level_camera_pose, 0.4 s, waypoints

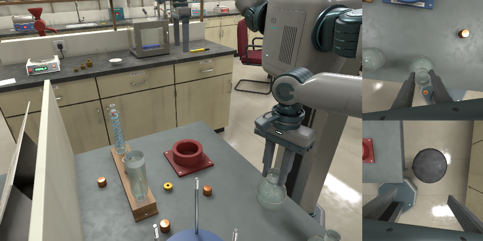R -7 244 1114, 0 100 0, -28 0 96, 128. L 236 455 480, 1 100 1, -65 0 76, 35. Base. Camera 1381, -2 50 87, 100 3 0
R498561528500600500472500596128 L559614370501600501435500576035 B500500500

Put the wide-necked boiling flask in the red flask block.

R498561529500600500472500596128 L535601393501600500424501565022
